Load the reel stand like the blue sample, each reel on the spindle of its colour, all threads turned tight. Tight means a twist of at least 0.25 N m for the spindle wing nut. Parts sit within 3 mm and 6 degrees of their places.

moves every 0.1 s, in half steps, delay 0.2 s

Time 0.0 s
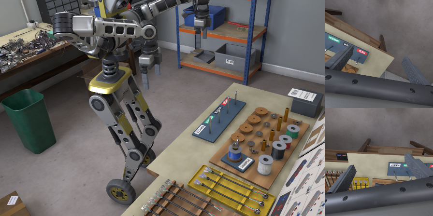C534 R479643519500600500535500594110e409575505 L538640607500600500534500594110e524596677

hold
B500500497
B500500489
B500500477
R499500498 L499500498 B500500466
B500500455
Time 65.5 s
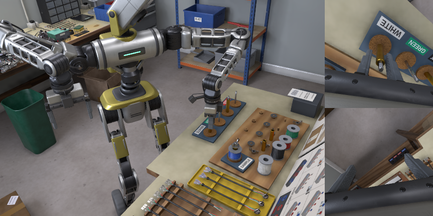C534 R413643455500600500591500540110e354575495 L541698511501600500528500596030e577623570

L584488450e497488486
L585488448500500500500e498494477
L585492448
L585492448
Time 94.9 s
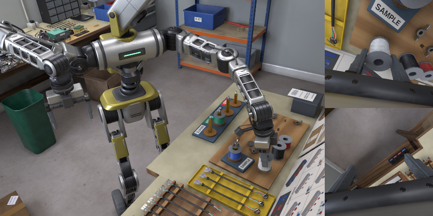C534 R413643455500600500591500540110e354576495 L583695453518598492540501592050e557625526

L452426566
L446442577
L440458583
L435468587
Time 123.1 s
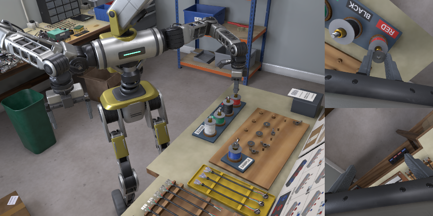C534 R413643455500600500591500540110e354575495 L577689568500600500528500596027e550628634

L500512500
L500510500
L500510500
L500512500
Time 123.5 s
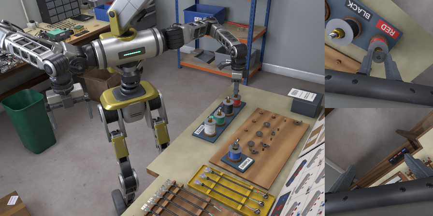C534 R413643455500600500591500540110e354575495 L577691568500600500528500596027e550628634

L500512500
L502510499
L504510499
L502508499
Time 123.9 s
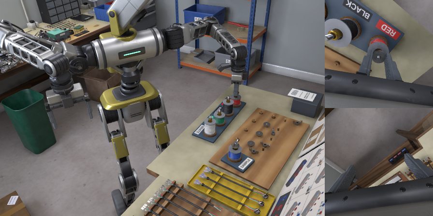C534 R413643455500600500591500540110e354575495 L577694568500600500528500596027e550628634

L501506504
L500506504
L497506503
L494506502
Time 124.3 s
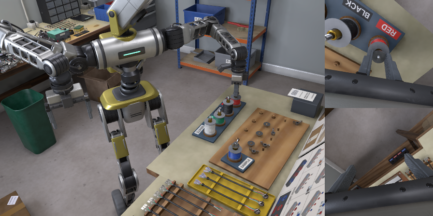C534 R413643455500600500591500540110e354575495 L577694568500600500528500596027e551628634

L494506500
L497504499
L500500496
L503500497
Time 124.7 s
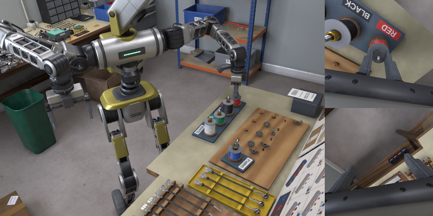C534 R413643455500600500591500540110e354575495 L577695568501600500528500596027e551628634

L504500499
L503500501
L501502502
hold
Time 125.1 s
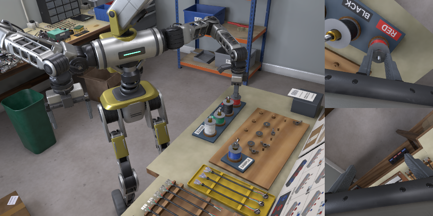C534 R413643455500600500591500540110e354575495 L577695567500600500528500596027e551627633

L498502501
hold
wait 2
L500504500500500500515
hold
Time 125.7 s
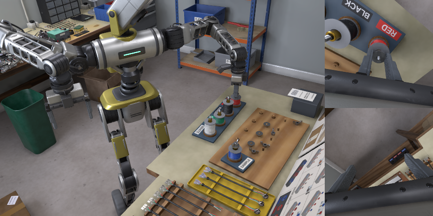C534 R413643455500600500591500540110e354575495 L577695568500600500528500596027e551627634

hold
hold
L502488499e498506501
L503470497e499508498
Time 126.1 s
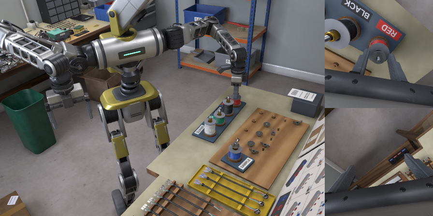C534 R413643455500600500591500540110e354575495 L577696568500600500528500596042e551627634

L511460479
L526464451
L541480428
L549500417
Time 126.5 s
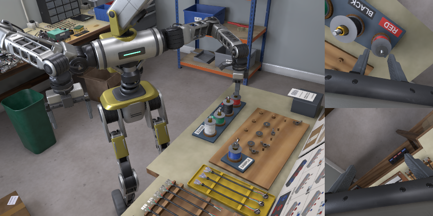C534 R413643455500600500591500540110e354575495 L579689564500600500528500596042e552628633

L548516415
L548524415
L549530417
L547536417
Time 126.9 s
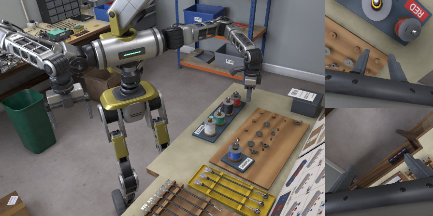C534 R413643455500600500591500540110e354575495 L588689549500600500528500596042e566623616

L544538421
Re500500500 L543540428e523488403
L535538441
L526528458
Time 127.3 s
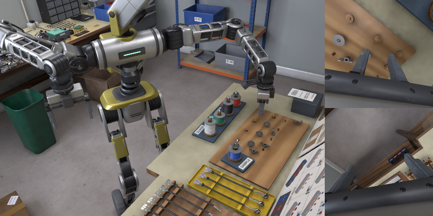C534 R413643455500600500591500540110e354575495 L599698529500600500528500596042e575620595

L513520478
L505508492
hold
L500500500
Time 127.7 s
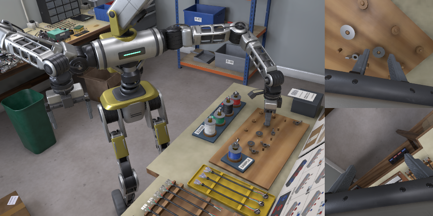C534 R413643455500600500591500540110e354575495 L604703521500600500528500596042e577619581

hold
L500508500
L500520500
L500526500
L498524501
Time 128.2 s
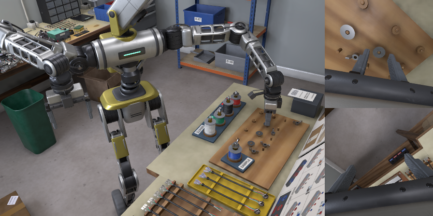C534 R413643455500600500591500540110e354575495 L604704521500600500528500596042e577620581

L498516501
hold
hold
hold
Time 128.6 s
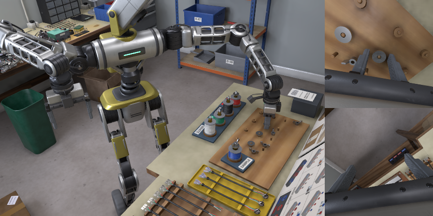C534 R413643455500600500591500540110e354575495 L604709521500600500528500596042e577621579

L500500500500500500460
L500500500500500500460
L500500500500500500460
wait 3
L500500500500500500473
hold
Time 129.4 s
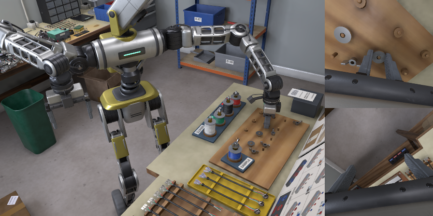C534 R413643455500600500591500540110e354575495 L604709521500600500528500596027e577621579

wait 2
L500494500
L500482500
L490470508
L472462522
L452456536
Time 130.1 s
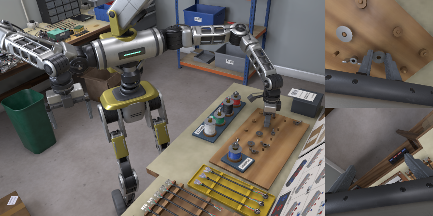C534 R413643455500600500591500540110e354575495 L604706521500600500528500596027e577621580

L434450547
L426450552
L423452556
L423452556
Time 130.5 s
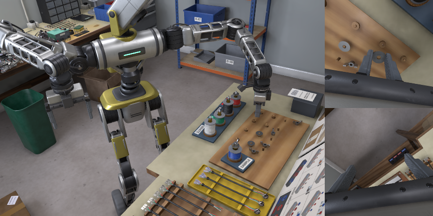C534 R413643455500600500591500540110e354575495 L594698528501600500528500596027e575619594

L423454556
L423458556e464524563
L425462555
L439478543
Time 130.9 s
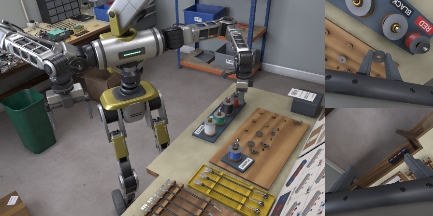C534 R413643455500600500591500540110e354575495 L575686541501600499528500596027e569622611

L463502525
L483514511
hold
hold
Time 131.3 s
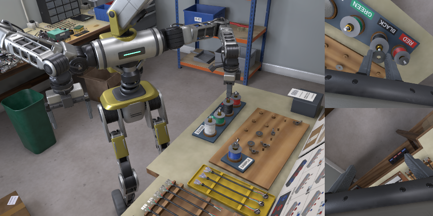C534 R413643455500600500591500540110e354575495 L565683549501600500528500596027e563626621

hold
L500502500
L498506501
L498510501
L500512500
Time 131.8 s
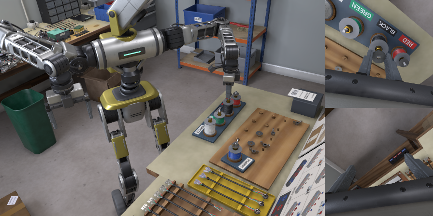C534 R413643455500600500591500540110e354575495 L564684549500600500528500596027e563626621

L500512500
L500512500
L500512500
L500510500
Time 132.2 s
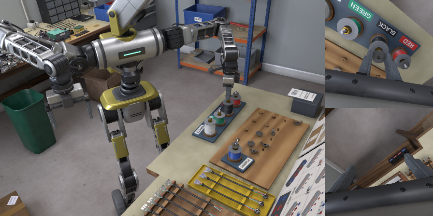C534 R413643455500600500591500540110e354575495 L564686549500600500528500596027e563626621

L502510499
L504510499
L503508501
L501504504
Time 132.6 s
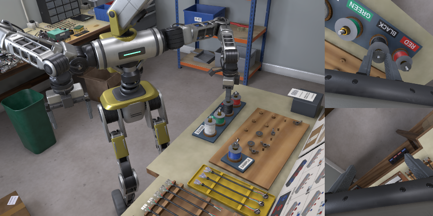C534 R413643455500600500591500540110e354575495 L564689549500600500528500596027e563626621

L500504504
L497504503
L494504502
L496504500
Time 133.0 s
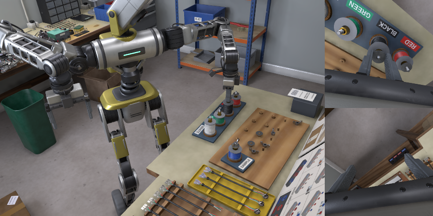C534 R413643455500600500591500540110e354575495 L564689549500600500528500596027e563625621

L497504497
L499504496
L501504497
L504500499
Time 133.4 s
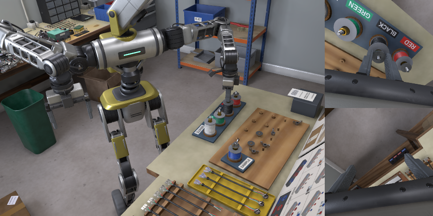C534 R413643455500600500591500540110e354575495 L564689549501600500528500596027e563625621

L503500501
L501502502
L499504503
hold
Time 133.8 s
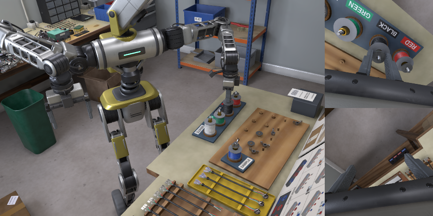C534 R413643455500600500591500540110e354575495 L564690549500600500528500596027e563625620

hold
hold
L500502500500500500515
hold
hold
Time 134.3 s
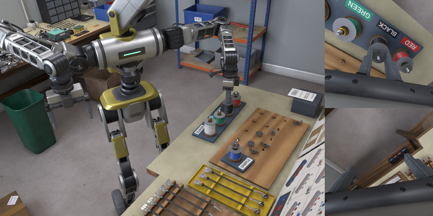C534 R413643455500600500591500540110e354575495 L564690549500600500528500596027e563625621

hold
L499488498
L502470495
L513464478
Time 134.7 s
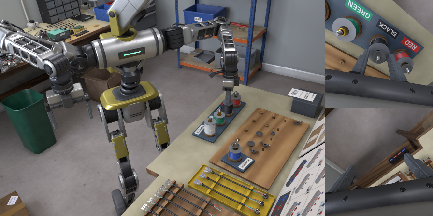C534 R413643455500600500591500540110e354575495 L564691549500600500528500596042e563625621

L531470452
L544488431
L549508421
L550526418
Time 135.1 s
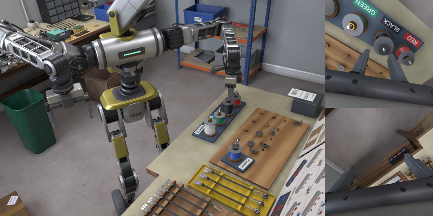C534 R413643455500600500591500540110e354575495 L567684544501600500528500596042e566624616

L551534420
L550540423e523482410
L548544424e516486408
L546548426e511494408
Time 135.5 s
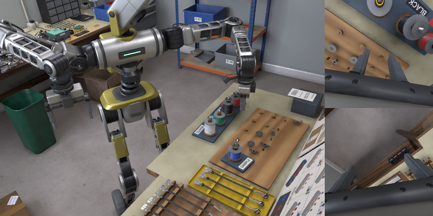C534 R413643455500600500591500540110e354575495 L578688527500600500528500596042e575619597

L544548431e505500412
L535542446e500506429
L524534463
L514522480
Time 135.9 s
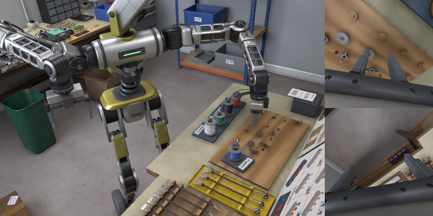C534 R413643455500600500591500540110e354575495 L588698511500600500528500596042e577617577

L505510492
hold
hold
L500512500
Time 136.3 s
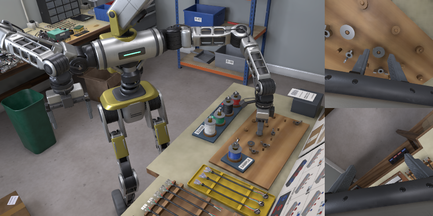C534 R413643455500600500591500540110e354575495 L591703505500600500528500596042e577619569

L500524500
L501528502
L500520500
L500510500
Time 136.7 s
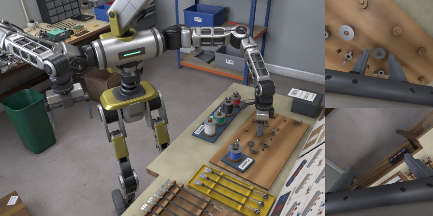C534 R413643455500600500591500540110e354575495 L591706505500600500528500596042e577620569

L500504500
hold
hold
L500500500500498500460
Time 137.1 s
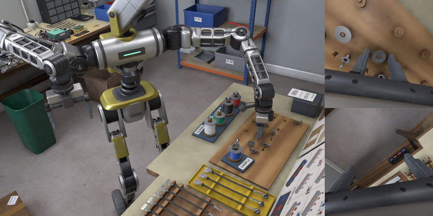C534 R413643455500600500591500540110e354575495 L592709505500600500528500596042e577621568

L500500500500498500460
L500500500500500500473
hold
hold
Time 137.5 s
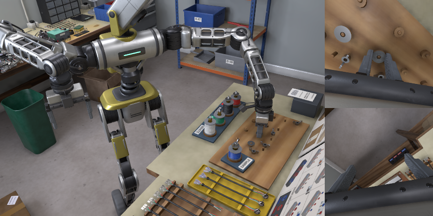C534 R413643455500600500591500540110e354575495 L591709505501600500527500596027e577621568

hold
L500498500
L500488500
L497476503
L480468514
L461464526
L442460538
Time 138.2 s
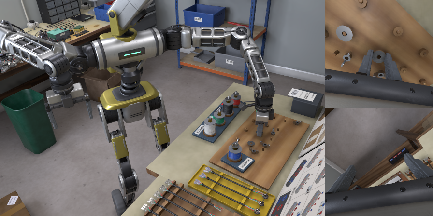C534 R413643455500600500591500540110e354575495 L591706505501600500527500596027e577620569

L427458545
L423458549
L423460549
L421462550
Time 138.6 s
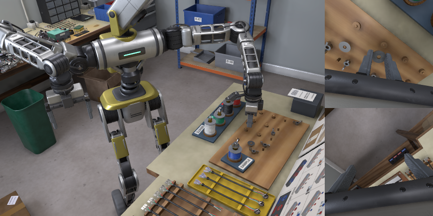C534 R413643455500600500591500540110e354575495 L582699511501600499527500596027e577618581

L421464550
L424470549
L431478544
L452496531
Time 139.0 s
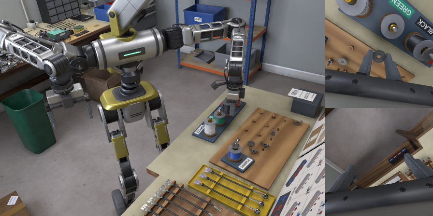C534 R413643455500600500591500540110e354575495 L562689524501600499527500596027e576618593

L476514516
L491514505
hold
hold
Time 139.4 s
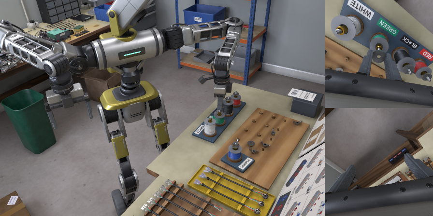C534 R413643455500600500591500540110e354575495 L552688531501600500527500596027e574619598

hold
L500502500
L500506500
L500510500
L499510498
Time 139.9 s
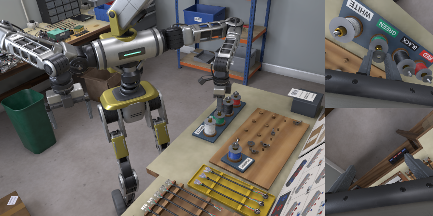C534 R413643455500600500591500540110e354575495 L551689531500600500527500596027e574619598

L499510498
L500512500
L500512500
L500512500
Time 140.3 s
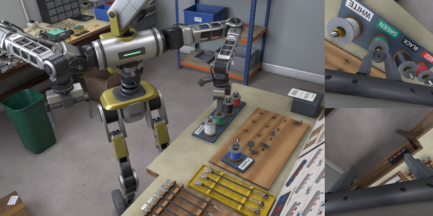C534 R413643455500600500591500540110e354575495 L551690531500600500527500596027e575620597

L500512500
L502510499
L504510499
L503506501
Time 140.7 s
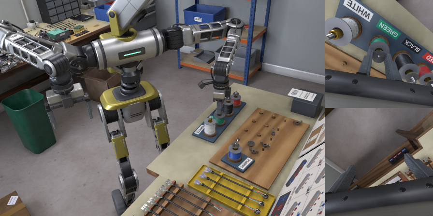C534 R413643455500600500591500540110e354575495 L551693531500600500527500596027e575620596

L501504504
L500504504
L498504505
L496504501
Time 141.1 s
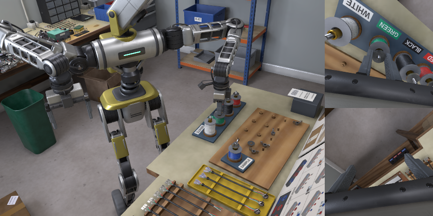C534 R413643455500600500591500540110e354575495 L551694530500600500527500596027e575620596

L497502497
L499500496
L500500496
L503500497
